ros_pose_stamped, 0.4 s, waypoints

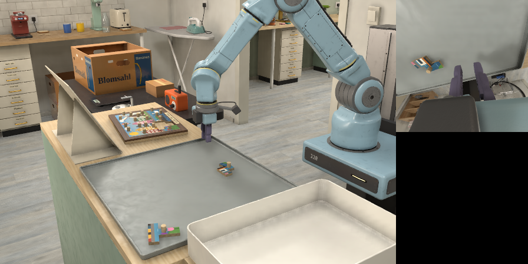R 514 -184 938, 0 0 -100, -14 -99 0, 21. Base. Camera 1133 841 1417, -46 -81 -36, -86 50 -2
pose: {position: {x: 0.5138, y: -0.1841, z: 0.9382}, orientation: {x: 0.997, y: -0.071, z: -0.001, w: 0.001}}
gripper: {position: 0.0207}
base: {forward: 0.0000, left: 0.0000, turn_left: 0.000}

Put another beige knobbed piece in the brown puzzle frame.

pose: {position: {x: 0.6239, y: -0.0725, z: 0.9443}, orientation: {x: 0.998, y: 0.016, z: 0.064, w: 0.000}}
base: {forward: 0.0000, left: 0.0005, turn_left: 0.000}
